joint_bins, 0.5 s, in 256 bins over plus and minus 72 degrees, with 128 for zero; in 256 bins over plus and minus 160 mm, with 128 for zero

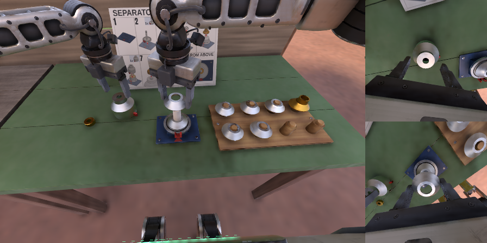R joints 104 14 -98 93 -77 85 -73, 416 2 146, 0 0 -100, -50 -87 0, 68. L joints 95 39 -97 84 -86 87 21, 512 204 104, 0 0 -100, -40 -92 0, 76. Torso joints 377. Base. Head -3 52. Camera 115 -3 423, 62 -3 -78, -4 -100 0

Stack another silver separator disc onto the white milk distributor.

116 126 117 127 116 114 129 137 128 128 128 128 128 128 128 177 129 128 128 128 128 128
